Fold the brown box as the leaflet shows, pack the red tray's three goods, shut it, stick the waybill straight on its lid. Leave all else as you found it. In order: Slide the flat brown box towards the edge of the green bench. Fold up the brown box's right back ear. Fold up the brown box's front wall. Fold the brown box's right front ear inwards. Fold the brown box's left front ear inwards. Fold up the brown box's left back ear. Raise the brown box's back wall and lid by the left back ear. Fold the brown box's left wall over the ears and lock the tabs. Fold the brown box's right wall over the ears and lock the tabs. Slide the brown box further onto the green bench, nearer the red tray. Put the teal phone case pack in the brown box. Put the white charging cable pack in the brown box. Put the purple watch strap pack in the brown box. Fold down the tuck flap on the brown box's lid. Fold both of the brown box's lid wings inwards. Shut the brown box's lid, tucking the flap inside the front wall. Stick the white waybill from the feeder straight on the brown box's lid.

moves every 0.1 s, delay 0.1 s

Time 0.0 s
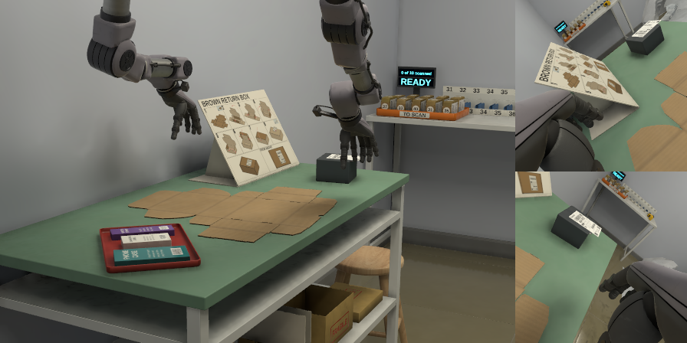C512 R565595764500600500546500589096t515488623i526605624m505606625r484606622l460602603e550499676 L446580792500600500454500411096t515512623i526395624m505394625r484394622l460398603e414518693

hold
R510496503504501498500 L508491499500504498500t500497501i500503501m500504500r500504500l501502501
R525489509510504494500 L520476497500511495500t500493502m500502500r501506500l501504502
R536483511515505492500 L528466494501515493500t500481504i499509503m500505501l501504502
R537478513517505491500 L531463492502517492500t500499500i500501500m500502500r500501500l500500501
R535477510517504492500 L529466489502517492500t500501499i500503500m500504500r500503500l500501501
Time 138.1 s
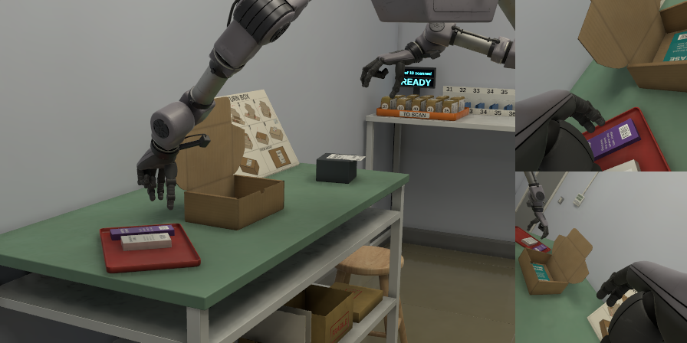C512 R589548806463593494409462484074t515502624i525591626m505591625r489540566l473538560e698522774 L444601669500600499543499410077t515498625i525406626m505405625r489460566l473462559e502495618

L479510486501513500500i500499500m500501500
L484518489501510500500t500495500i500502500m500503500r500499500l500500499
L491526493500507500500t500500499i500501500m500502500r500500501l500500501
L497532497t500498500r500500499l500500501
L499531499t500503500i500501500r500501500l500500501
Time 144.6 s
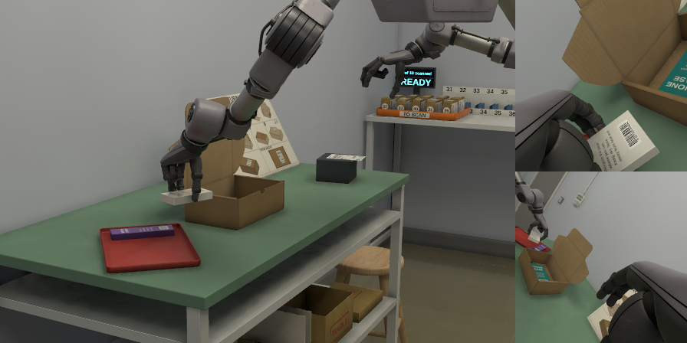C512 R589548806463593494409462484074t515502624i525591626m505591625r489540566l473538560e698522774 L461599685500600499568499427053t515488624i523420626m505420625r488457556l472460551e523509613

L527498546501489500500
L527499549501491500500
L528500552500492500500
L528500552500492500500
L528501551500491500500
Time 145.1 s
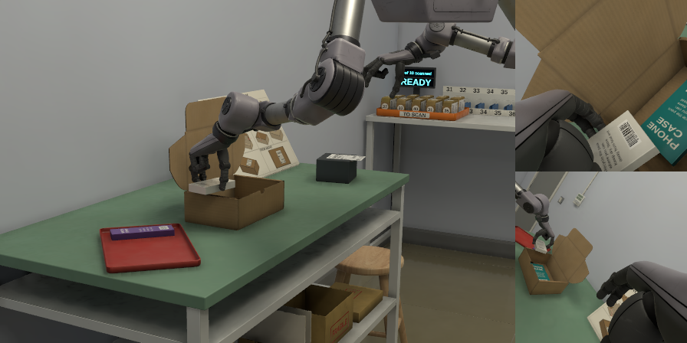C512 R589548806463593494409462484074t515502624i525591626m505591625r489540566l473538560e698522773 L475598710500600500580500440053t515488624i523420626m505420625r488457556l472460551e546536635

L528501550500491500500
L528501551500492500500
L526500548500493499500
L517500532500495499500
hold
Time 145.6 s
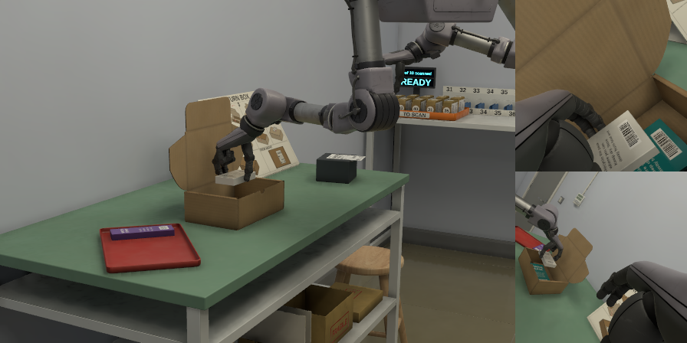C512 R589548806463593494409462484074t515502624i525591626m505591625r489540566l473538560e698522773 L487598734501600500587500451053t515488624i523420626m505420625r488457556l472460551e567547667

L500500499
hold
L500503500
L498518500
L496533501500500501500
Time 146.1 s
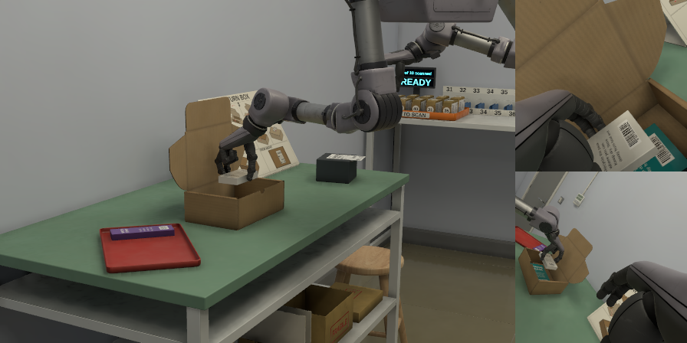C512 R589548806463593494409462484074t515502624i525591626m505591625r489540566l473538560e698522774 L487601734501600500587499451053t515488624i523420626m505420625r488457556l472460551e567547667

L496541502
L497540501
L499528500
L500514500
L500508501
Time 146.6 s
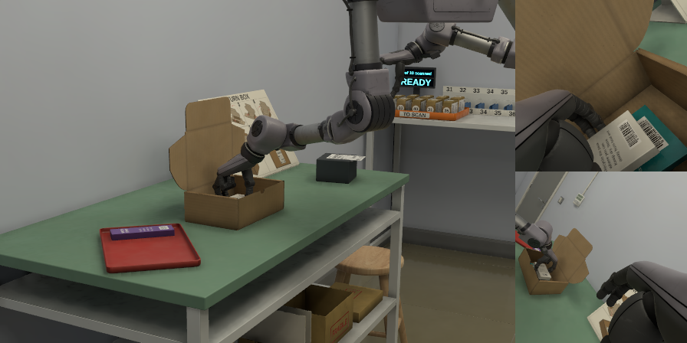C512 R589548806463593494409462484074t515502624i525591626m505591625r489540566l473538560e698522774 L485617735500600500587500451053t515488624i523420626m505420625r488457556l472460551e563547669

L500506500t501490499i500505499m500506499
L499504500t500497500i500502500m500502500
Lt500501500i500499500m500499500
hold
Li500499500m500499500
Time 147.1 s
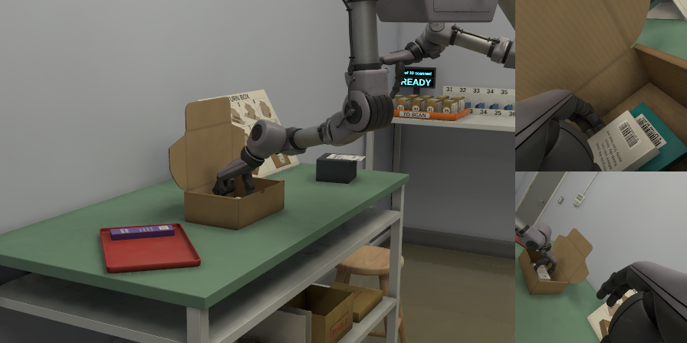C512 R589548806463593494409462484074t515502624i525591626m505591625r489540566l473538560e698522774 L485619735500600500587500451056t515490624i524419626m505419626r488457556l472460551e563547669

Lt500501500i500499500m500499500
Lt500503500i500497500m500497500
Lt500506500i501493500m500493500r500501503l500501502
Lm500493500r500502506l501502505
Lt500503500r500502508l501502506
Ll500501505
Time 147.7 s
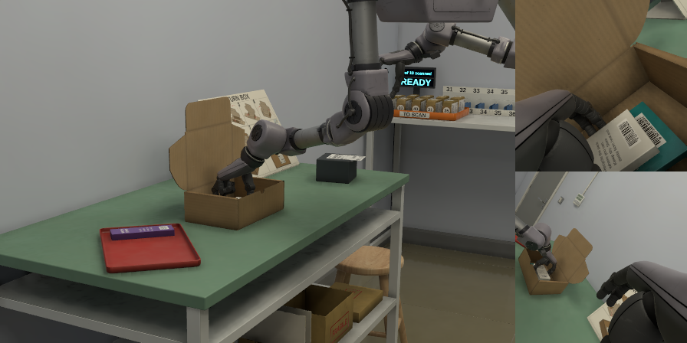C512 R589548806463593494409462484074t515502624i525591626m505591625r489540566l473538560e698522774 L485619735500600500587500451069t515496624i524412626m505411626r489459561l473462555e563547669

Lr500500504l500500504
Ll500500502
Lr500500502
hold
L501496500
L503477499
L504458497
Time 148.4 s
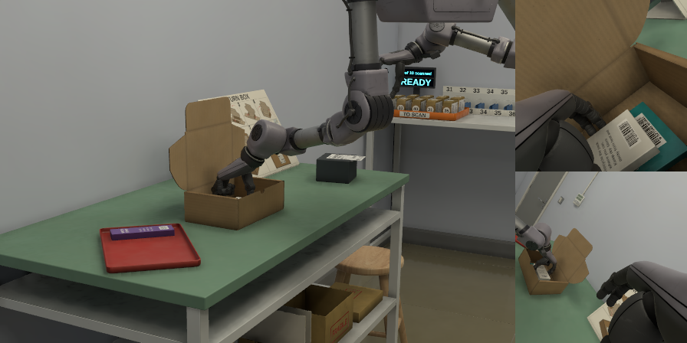C512 R589548806463593494409462484074t515502624i525591626m505591625r489540566l473538560e698522774 L485618735500600500587500451070t515496624i524411626m505411625r489460566l473462559e564547669

L501452491500501499500
L496459484500502499500
L487475470500505500500
L479489458500507500500
L473497451500508500500
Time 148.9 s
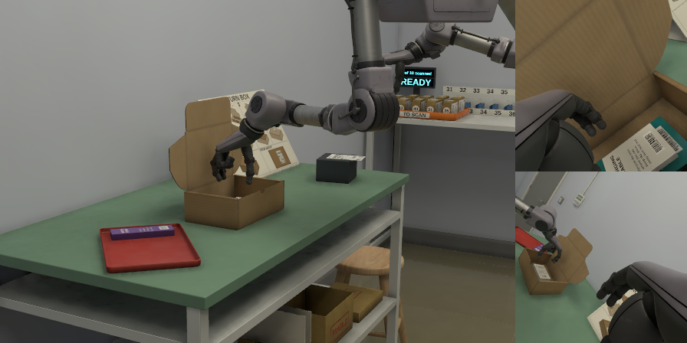C512 R589548806463593494409462484074t515502624i525591626m505591625r489540566l473538560e698522774 L483599726500600500585500447070t515496624i524411626m505411625r489460566l473462559e559544652

L472498450500508500500
L473499451500508500500
L473499450500508500500
L473499452500508500500
L473500454500508500500t500499500m500501500
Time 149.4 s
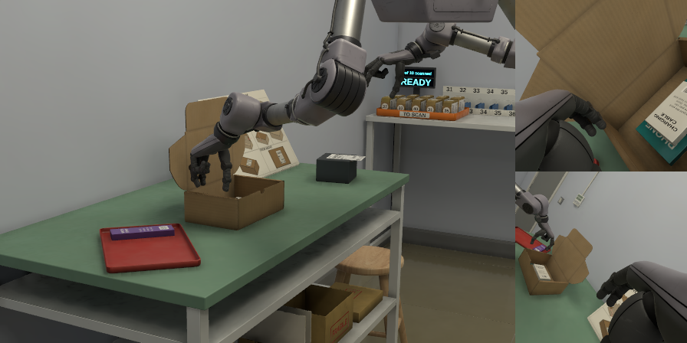C512 R589548806463593494409462484074t515502624i525591626m505591625r489540566l473538560e698522774 L470598700500600500576500436070t515496624i524411626m505411625r489460566l473462559e535523621

L472500459500509500500t500497500i500501500m500502500
L470501468500511500500t500492500i500503500m500504499r500500498l500500498
L467502479500513500500t500498500i500502500m500502500r500501500l500500501
L463503486499515500500t500498500m500502500l500500501
L463504494499516500500r500500501
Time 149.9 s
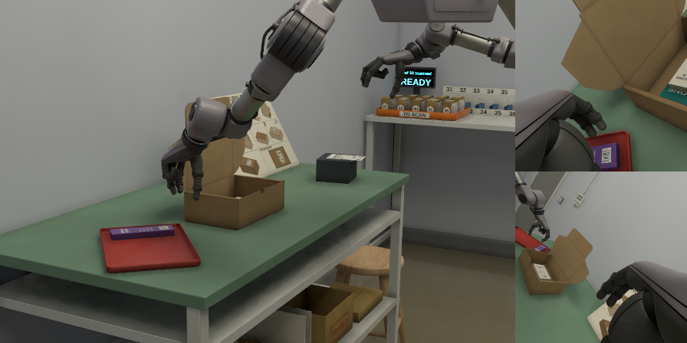C512 R589548806463593494409462484074t515502624i525591626m505591625r489540566l473538560e698522774 L455599682500600500562500422062t515491624i524413626m505414625r489460565l473462559e515506615

L463505500500516500500t500501500i500499500m500501500
L465506503500517500500t500496500i500502500m500502500r500499499l500500499
L466507504500517500500t500499500i500501500r500500501l500501500
L471512505500515500500t500497500i500504500m500503500r500500501
L479520504500511500500i500504500l500500501
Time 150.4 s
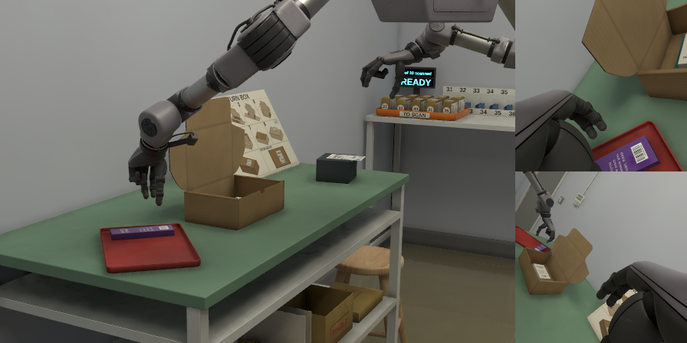C512 R589548806463593494409462484074t515502624i525591626m505591625r489540566l473538560e698522774 L436602682500600500537500407059t515489625i524415626m505416625r489460566l473463559e503512630

L489529502500507500500m500502500
L496534500t500496500i500501500m500502500r500500499l500500499
L499529500t500499500i500501500m500501500l500500499
L500516500
Ll500500501
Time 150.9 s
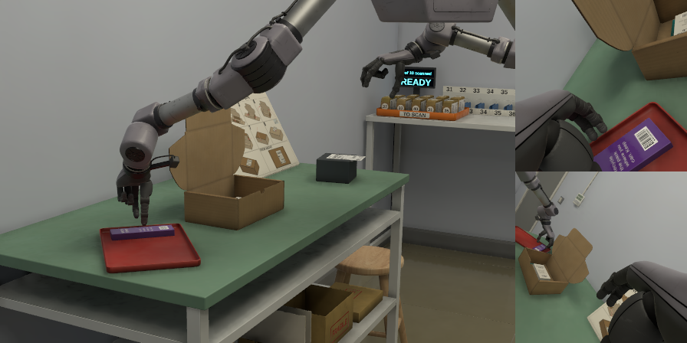C512 R589548806463593494409462484074t515502624i525591626m505591625r489540566l473538560e698522774 L432616683500600501529501404053t515486625i524418626m505419625r489460566l473463559e501522646

Lt500501500
hold
L500501500
L500503500
L500505499500499500500
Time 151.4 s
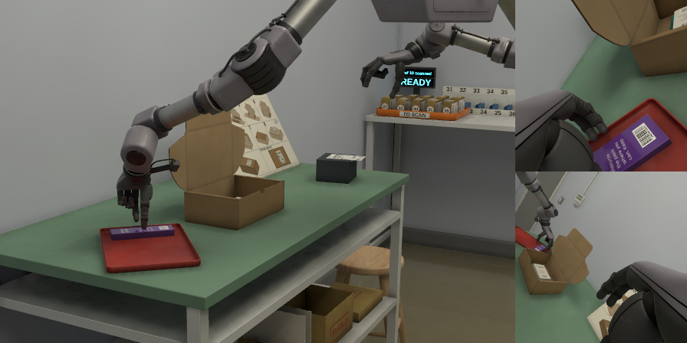C512 R589548806463593494409462484074t515502624i525591626m505591625r489540566l473538560e698522774 L431616683500600500530500404054t515487625i524419626m505419625r489460566l473463560e501522647

L501506499
L501505499
L500505500
L499505500
L500505500
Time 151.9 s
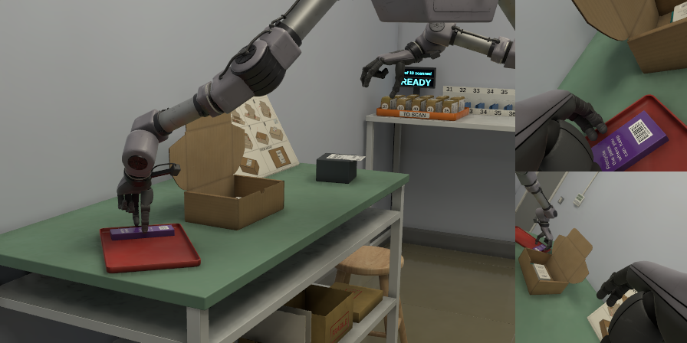C512 R589548806463593494409462484074t515502624i525591626m505591625r489540566l473538560e698522774 L431619682500600500530500405054t515487625i524419626m505419625r489460566l473463560e501523650

L500505500
L500505500
L500505500
L500505499
L500504500
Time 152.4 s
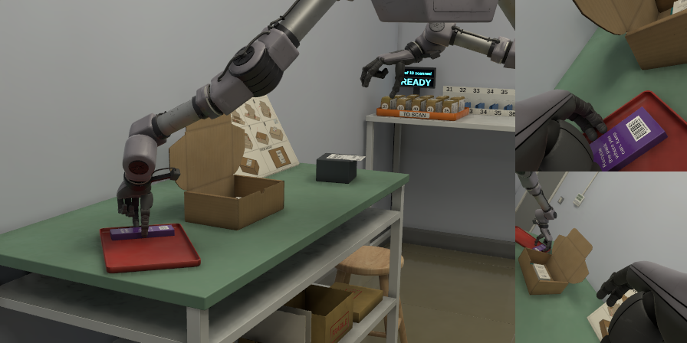C512 R589548806463593494409462484074t515502624i525591626m505591625r489540566l473538560e698522774 L432622682500600500530500405054t515487625i524419626m505419625r489460566l473463560e500524653

hold
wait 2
Lt500498500i500502500m500502500
Lt500495500i500505500m500505500
Lm500505500
Lt500495500i500505500m500505500
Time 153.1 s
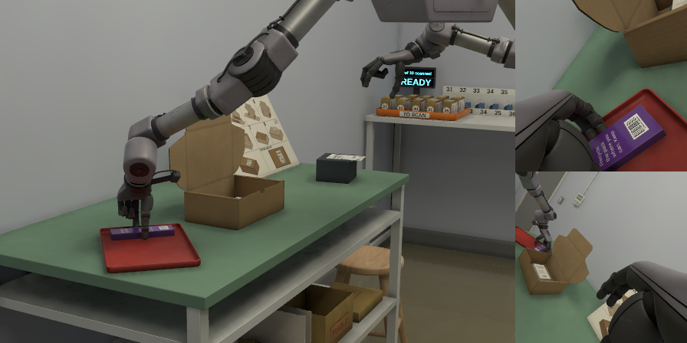C512 R589548806463593494409462484074t515502624i525591626m505591625r489540566l473538560e698522774 L432622682500600500530500405048t515485625i523422626m505422625r489460566l473463560e499524654

Lt500496500i499506500m500505500
Lt500496500i499506500m500505500
Lt500499500i500502500m500501500
Lt501494499i500502499m500502499l500500499
Lt501488498i500504499m500504499r500500497l500500497
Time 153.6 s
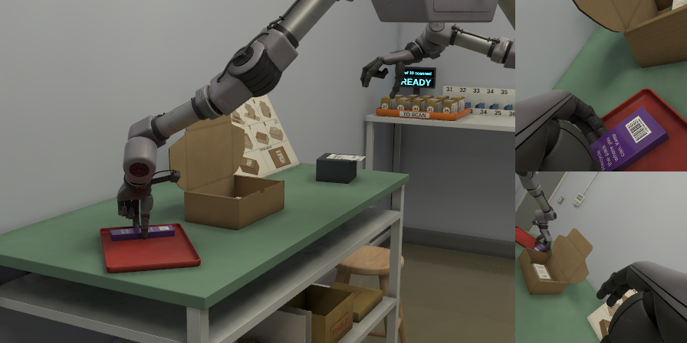C512 R589548806463593494409462484074t515502624i525591626m505591625r489540566l473538560e698522774 L432622682500600500530500405041t515483625i523426626m505426626r489460566l473463560e499524654

Lt501486497i500506498m500506498
Lr500500497l500500497
Lt501487498i499508499m500507498r500500497l500500498
Ll500500498
Lr500500497l500500498
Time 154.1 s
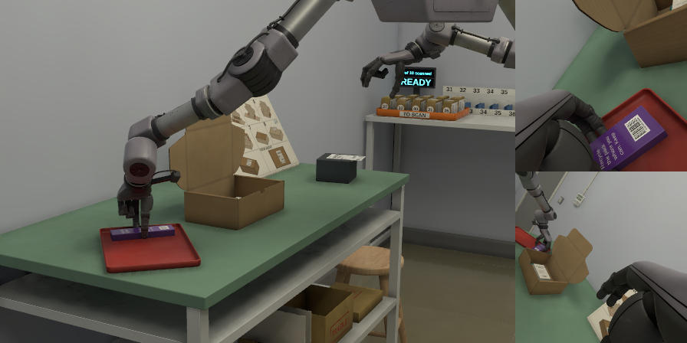C512 R589548806463593494409462484074t515502624i525591626m505591625r489540566l473538560e698522774 L432622682500600500530500405039t515481624i523427625m505427625r489460561l473463556e499524654

hold
L499497500r500499497l500499498
L499483499
L500468498500499501500
L507463497500497500500r500499498l500499498
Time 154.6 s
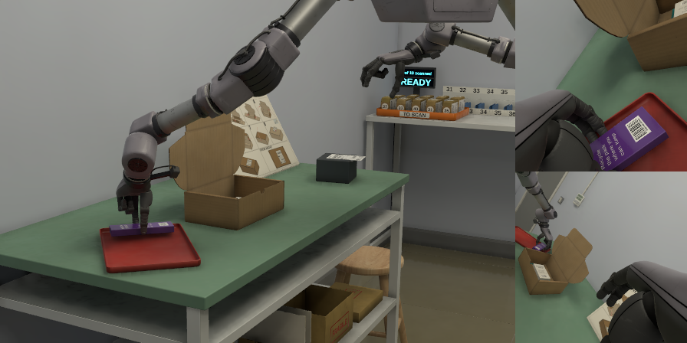C512 R589548806463593494409462484074t515502624i525591626m505591625r489540566l473538560e698522774 L431616682499600500531500405039t515481624i523427626m505427625r488459557l473462553e502522645

L515467499500493500500
L526474499500488500500
L534481498500485500500
L539485498501483500500r500499500l500499499
L537487500501483500500
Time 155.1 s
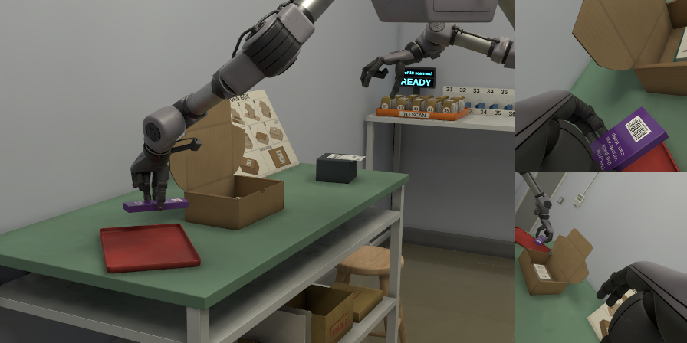C512 R589548806463593494409462484074t515502624i525591626m505591625r489540566l473538560e698522774 L444603681499600498550499414039t515481624i523427626m505427625r488458556l472461551e510509621

L538489505502483500500
L539490511501483500500
L536493519501485500500
L531495528501487500500
L528497537501489500500
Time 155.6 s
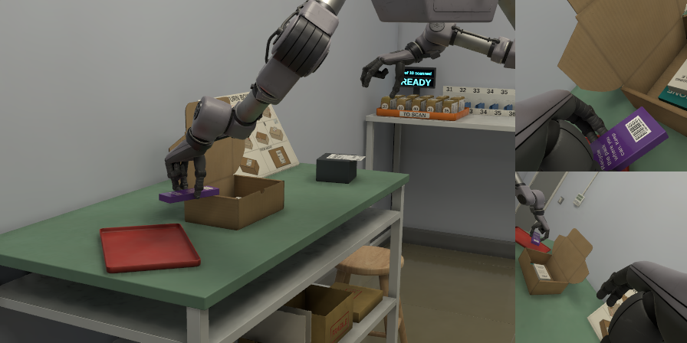C512 R589548806463593494409462484074t515502624i525591626m505591625r489540566l473538560e698522774 L463598688500600500571500430039t515481624i523427626m505427625r488457556l472460550e526513615

L528499545500491500500
L527501549500492500500
L527501551500492500500
L527501551500492500500
L528501551500492500500
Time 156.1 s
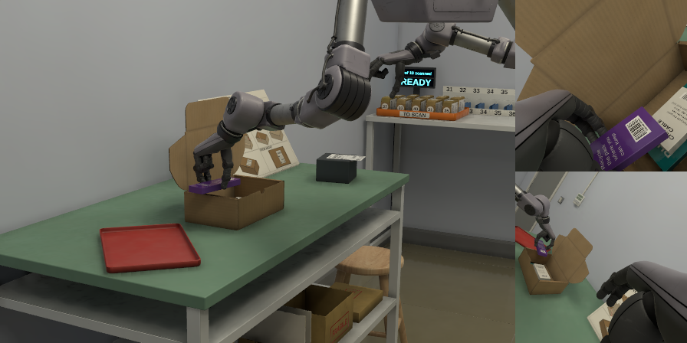C512 R589548806463593494409462484074t515502624i525591626m505591625r489540566l473538560e698522773 L476598713499600500581501442039t515481624i523427626m505427625r488457556l472460550e550539639

L528501551500492500500
L528501551500492499500
L520500537500494499500
L510500519
L502500503
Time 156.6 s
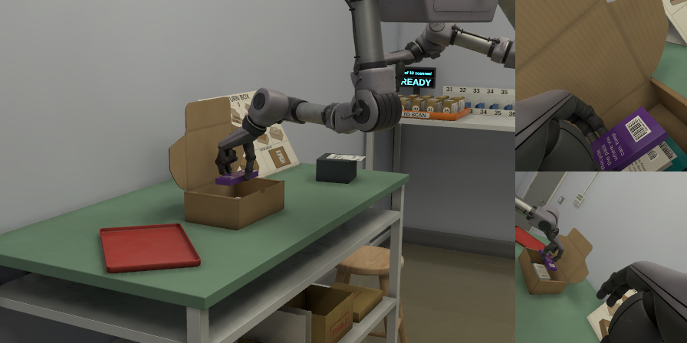C512 R589548806463593494409462484074t515502624i525591626m505591625r489540566l473538560e698522774 L487598734500600500588500452039t515481624i523427626m505427625r488457556l472460550e568546667

hold
hold
L498509500
L496521501
L496529502
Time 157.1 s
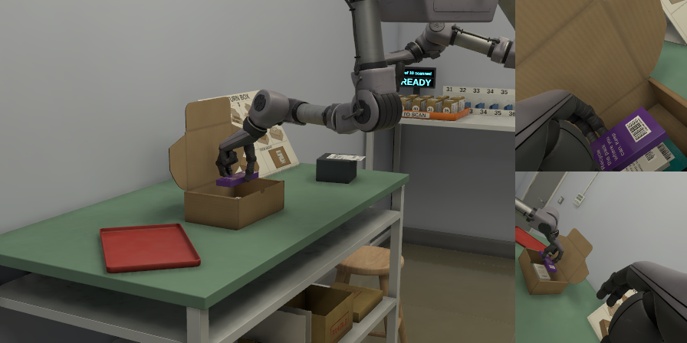C512 R589548806463593494409462484074t515502624i525591626m505591625r489540566l473538560e698522774 L486602734500600500587500451039t515481624i523427626m505427625r488457556l472460550e566547667

L497530502
L498525501
L499515501
L499508501
L500506500t500487498
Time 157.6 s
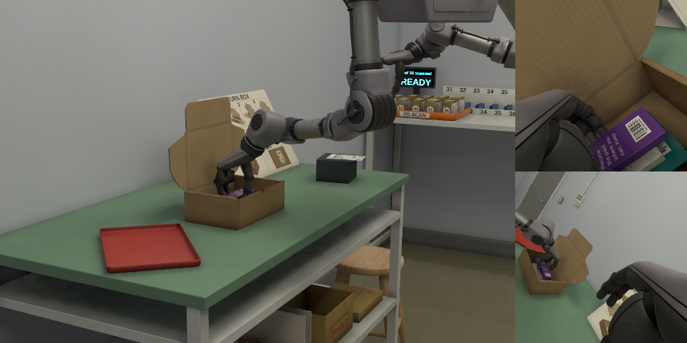C512 R589548806463593494409462484074t515502624i525591626m505591625r489540566l473538560e698522774 L485613735500600500587500451039t515481624i523427626m505427625r488457556l472460550e564547668

L500505499t500494499i500503499m500503499
Lt501500500i500499500m500500501
L500501500t501501500m500499500
Li500499500
Lt500501500i500499500m500499499
Lt500501500i500498500m500498500
Lt500505500i501495500m500495500r500500501l500500501
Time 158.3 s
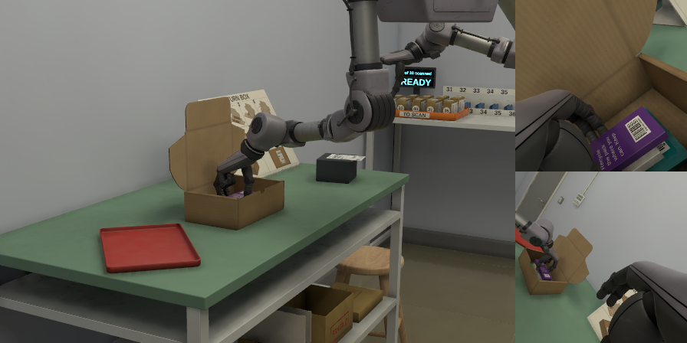C512 R589548806463593494409462484074t515502624i525591626m505591625r489540566l473538560e698522774 L485614735500600500587500451044t515484624i523425626m505425625r488457556l472460550e564547669

Lt500505500i501493500m500494500r500502505l500501504
Lt500503500i500495500r500501505
Lr500501505l500501505
Lr500501505l500501504
Lr500501504l500501504
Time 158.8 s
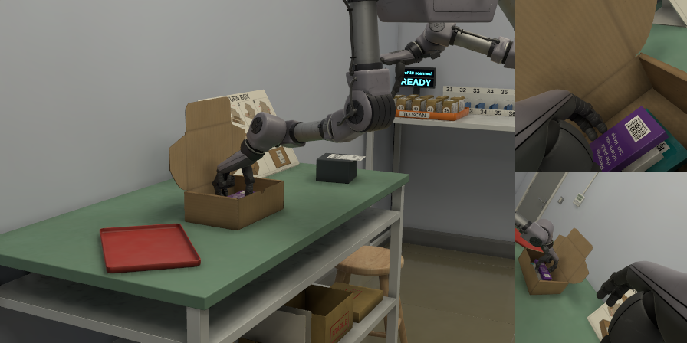C512 R589548806463593494409462484074t515502624i525591626m505591625r489540566l473538560e698522774 L485614735500600500587500451054t515488624i524419626m505419625r489459563l473461556e564547669

Lr500501503l500501503
hold
Lr500500501
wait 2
L501487500
L504467499
L506458498501502501500m500499500
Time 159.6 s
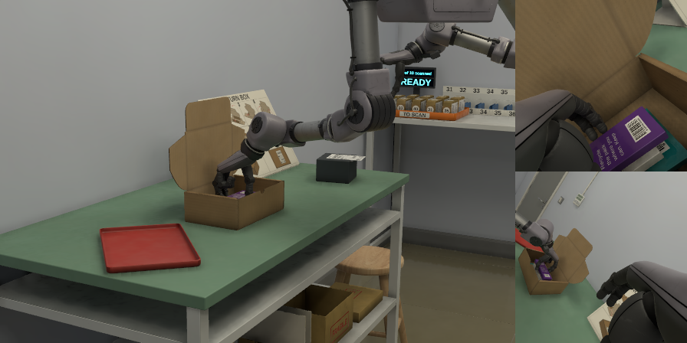C512 R589548806463593494409462484074t515502624i525591626m505591625r489540566l473538560e698522774 L486611735500600500587500451054t515488624i524419626m505419625r489460566l473462559e565547668

L506466498502504501500
L506473499503509501500t500501500i500499500m500499500
L506475501504514501500
L507477502506517502500t500502500i500498500m500498500
L508479502507519502500t500501500i500499500m500499500
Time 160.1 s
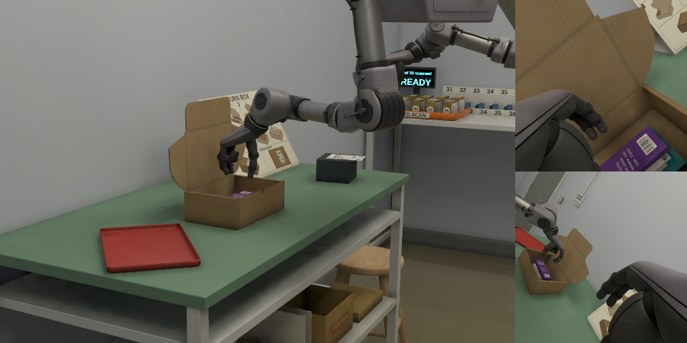C512 R589548806463593494409462484074t515502624i525591626m505591625r489540566l473538560e698522774 L489594735498600505579505439055t515488624i524418626m505418625r489460566l473462559e568545661

L508482502507518502500t500502500i500498500m500498500
L507484502506517502500t500501500i500499500m500500501
L506484502506517501500t500503500i500498500m500498500
L506484501506518501500t500501500i500500499m500499500
L506484501506518502500t500503500i500498500m500498500
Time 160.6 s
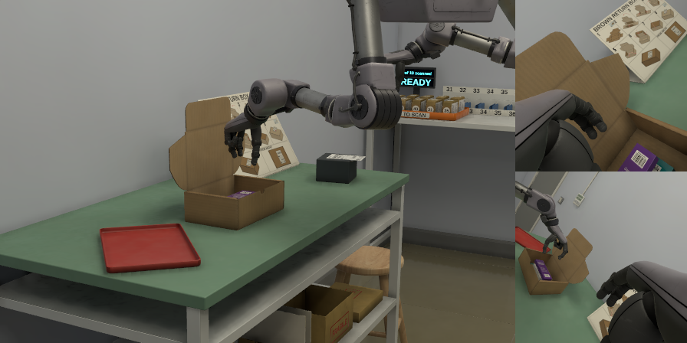C512 R589548806463593494409462484074t515502624i525591626m505591625r489540566l473538560e698522774 L493585736498599517556515419060t515491624i524416626m505416625r489460566l473462559e561543648

L507484502507518502500t500501500i500499500m500499500
L507484502507517501500t500502500i500497500m500498500
L506484502506517501500t501500500i500499500m500499500
L506484502506517502500t500502500i500498500m500498500
L506484502506517502500t500501500i500500501m500499500
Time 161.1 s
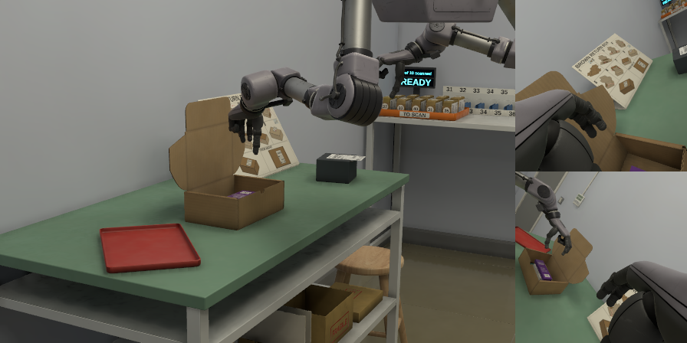C512 R589548806463593494409462484074t515502624i525591626m505591625r489540566l473538560e698522774 L496577738501596528528526408064t515492624i524413625m505414625r489460566l473462559e547537635

L506484501506517501500t500503500i500498500m500497500
L506484502506517501500t500501500i500499500m500499500
L506484503507518501500t500503500i500498500m500498500
L506485502507517501500t500501500i500499500
L505484502506517502500t500503500i500498500m500498500
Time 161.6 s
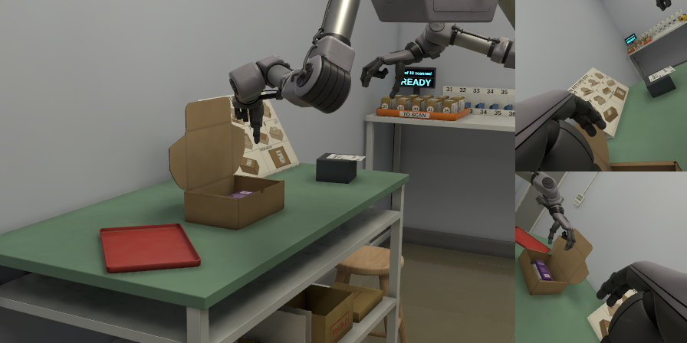C512 R589548806463593494409462484074t515502624i525591626m505591625r489540566l473538560e698522774 L500568739507593537497537407069t515495625i524411626m505411625r489460566l473462559e528526626

L506484502506517502500t500501500i500499500m500499500
L506484503506518502500t500502500i500498500m500498500
L506485503506517501500
L504488502505513501500
L502494501t500501500
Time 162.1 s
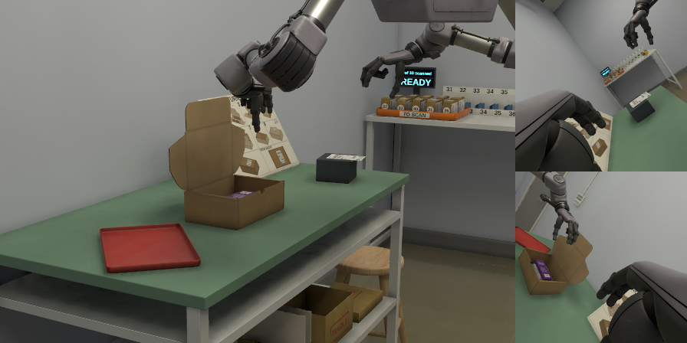C512 R589548806463593494409462484074t515502624i525591626m505591625r489540566l473538560e698522774 L503560741516589543469546417073t515497625i525409626m505409625r489460566l473462559e513516625

hold
hold
hold
B500503505
B498509517
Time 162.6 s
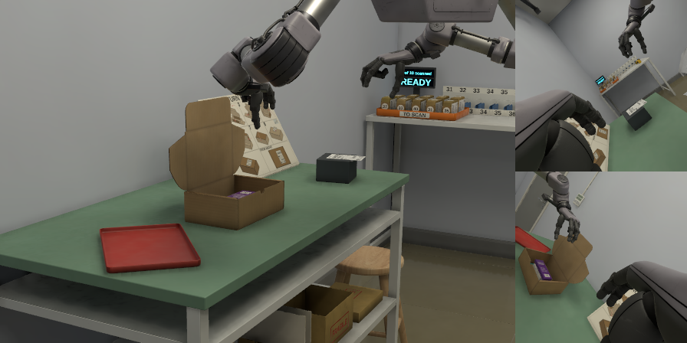C512 R589548806463593494409462484074t515502624i525591626m505591625r489540566l473538560e697522774 L503559741517588544467547418074t515498625i525409626m505409625r489460566l473462559e512516625

L499500499500501500500 B496517534
B494526549
B492532561
B491537570
B490538573
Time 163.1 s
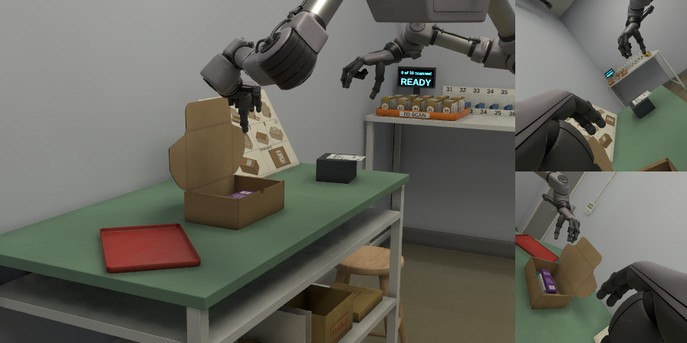C512 R566548793464593488412462470074t515502624i525591626m505591625r489540566l473538560e676522778 L492559716510588546479547414074t515498625i525409626m505409625r489460566l473462559e519516599

B491537571
B492532564
B493527553
B495520539
B497511522
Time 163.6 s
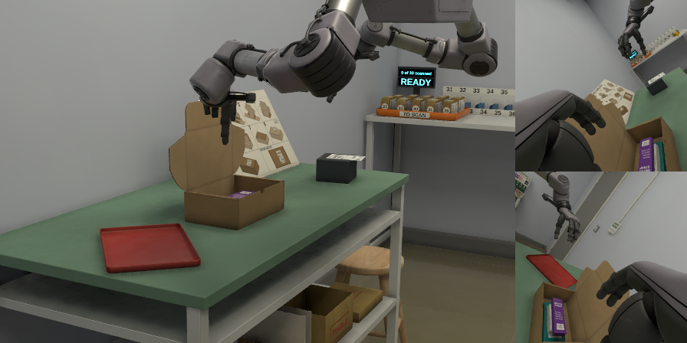C512 R537548767468593480421462451074t515502624i525591626m505591625r489540566l473538560e649522778 L482559675500588547499547412074t515498625i525409626m505409625r489460566l473462559e534516570

hold
hold
hold
hold
hold
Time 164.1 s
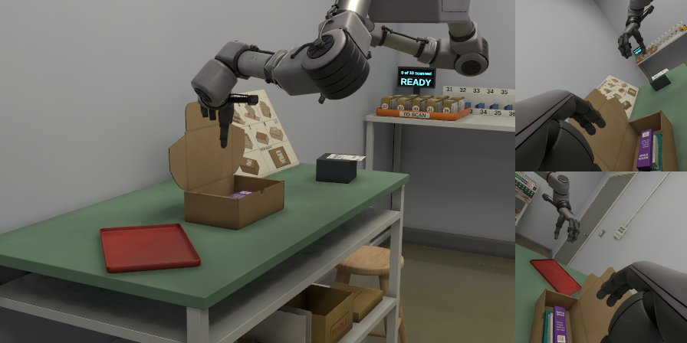C512 R535548765468593480422462449074t515502624i525591626m505591625r489540566l473538560e648522778 L482559672499588547501547412074t515498625i525409626m505409625r489460566l473462559e535516569

R482503510494502502500 L485498513504498496500
R464506519488505504500 L469496526507496492500
R453506525485506506500 L460494536509495489500
R454506524485506505500 L462495535509496489500
R457507524486505505500 L464496533509496489500
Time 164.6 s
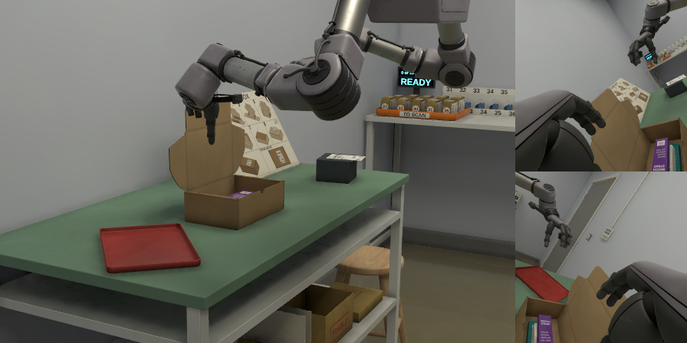C512 R521550771462586467422451461074t515502624i525591626m505591625r489540566l473538560e631534773 L470557682506583556511555417074t515498625i525409626m505409625r489460566l473462559e531532588

R454508524485506505500 L462495534509495490500
R455508524485506505500 L462495534509495490500
R456508522486506505500 L464496533509495490500
R461509516489505505500 L472499531507496492500
R466511506491504504500 L482503530506497494500
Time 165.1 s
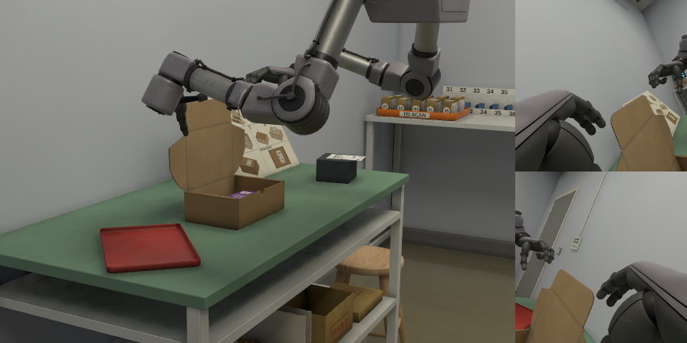C512 R497553782451572450424437484074t515502624i525591626m505591625r489540566l473538560e606539771 L451555699515570569528564429074t515498625i525409626m505409625r489460566l473462559e519539613

R472515492494503502500 L495510531504498496500
R476517482 L505514531
R479518475499501500500 L512518531500499499500
R482517475 L513517528
R488511483 L509511518
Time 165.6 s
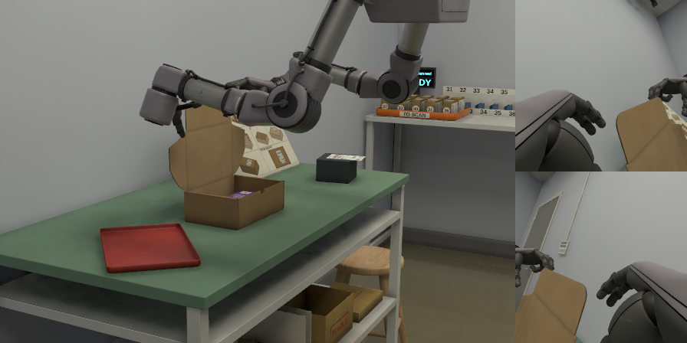C512 R483561775448566446425434491074t515502624i525591626m505591625r489540566l473538560e593542761 L451561716517566573533566432074t515498625i525409626m505409625r489460566l473462559e522542630

R496504493 L503504507
hold
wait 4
R500500501
hold
hold
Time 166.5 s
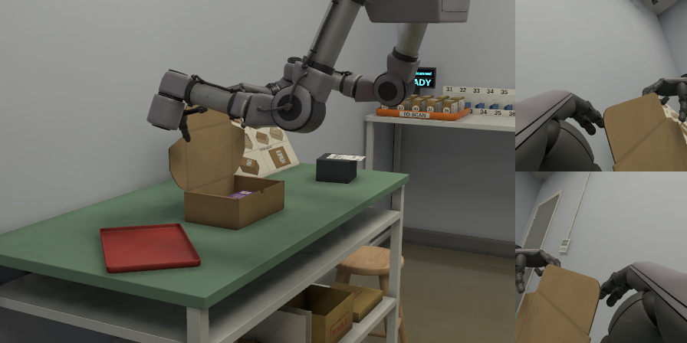C512 R482563772448566446425434491074t515502624i525591626m505591625r489540566l473538560e592542759 L452563719517566573533566432074t515498625i525409626m505409625r489460566l473462559e522542632

hold
R498500500500495502500 L500500502502505501500
R496500499499489505500 L499500504505511502500
R494498500498486507500 L497498505507514502500
R495498500498486506500 L497498505507514501500
R496499499498487506500 L498499504506513501500
